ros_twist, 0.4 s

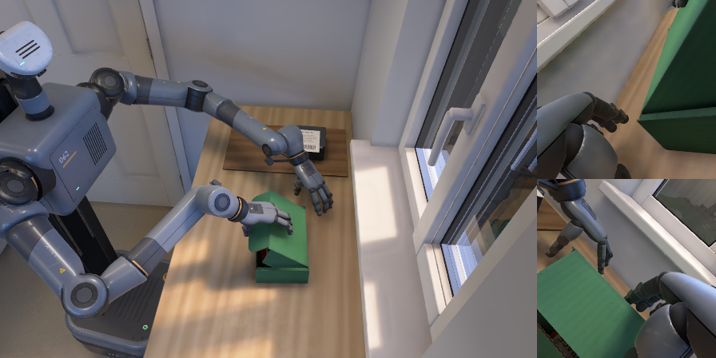R 635 2 960, 13 6 -99, 89 44 15, 96, tips 17 -11 122, 29 102 125, 6 107 125, -18 107 121. L 731 194 876, 11 -9 -99, -79 59 -14, 96, tips 17 13 122, 29 -106 123, 6 -108 124, -18 -107 121. Base. Camera 800 -643 1896, -16 65 -74, 97 24 0

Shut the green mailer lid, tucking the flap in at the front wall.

right_twist: {linear: {x: 0.000, y: 0.000, z: 0.000}, angular: {x: 0.00, y: 0.00, z: 0.00}}
right_gripper: {position: 0.096}
right_thumb: {thumb_x: -0.003, thumb_y: -0.037, thumb_z: -0.013}
right_index: {index_x: 0.003, index_y: 0.030, index_z: -0.009}
right_middle: {middle_x: 0.000, middle_y: 0.000, middle_z: 0.000}
right_ring: {ring_x: 0.000, ring_y: 0.000, ring_z: 0.000}
left_twist: {linear: {x: 0.000, y: 0.000, z: 0.000}, angular: {x: 0.00, y: 0.00, z: 0.00}}
left_gripper: {position: 0.096}
left_thumb: {thumb_x: 0.000, thumb_y: 0.000, thumb_z: 0.000}
left_index: {index_x: 0.000, index_y: 0.000, index_z: 0.000}
left_middle: {middle_x: 0.000, middle_y: 0.000, middle_z: 0.000}
left_ring: {ring_x: 0.000, ring_y: 0.000, ring_z: 0.000}
cmd_vel: {linear: {x: 0.000, y: 0.000}, angular: {z: 0.000}}
